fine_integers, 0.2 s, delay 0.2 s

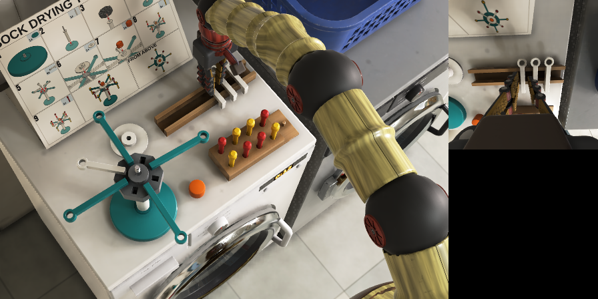R 725 -324 73, 0 0 -100, -23 -97 0, 22. Base. Camera 253 344 1496, 22 -35 -91, -78 -62 5
72478,-32409,7251,-31180,3660,50,2197,0,0,0

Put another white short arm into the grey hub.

72444,-32190,7286,-31185,3660,46,2198,22,2,1
